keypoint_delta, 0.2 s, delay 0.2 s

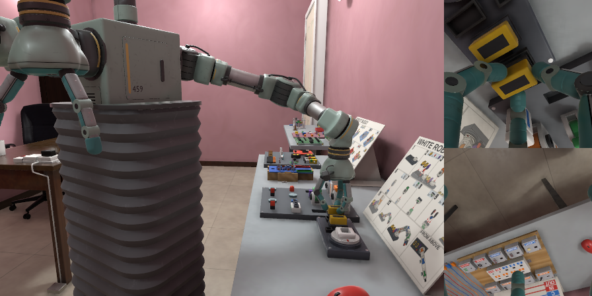R -233 64 428, 0 100 0, 90 0 44, 142, tips 0 -82 147, 71 41 147, -71 41 147. L 330 343 858, -2 100 1, -99 -2 16, 28, tips 0 25 147, 19 -11 146, -17 -10 146. Base. Camera 413, 0 18 98, 100 2 0

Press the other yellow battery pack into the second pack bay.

R500500500 L500506500514500499485500503t500498500i493501498m507503497 B500500500
